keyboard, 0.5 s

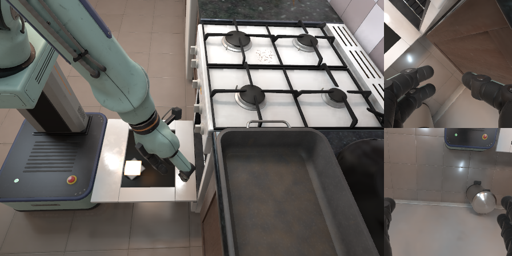R -866 221 80, 0 100 0, 100 0 4, 152, tips 0 -92 177, 15 90 178, -15 90 178. L -16 539 237, 31 94 -14, 74 -33 -58, 40, tips 0 32 176, 15 -30 178, -15 -31 178. Camera 1379, 4 82 56, 100 -5 0

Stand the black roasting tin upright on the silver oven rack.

L> d9 r82 s48 k5 q13 l5 x1
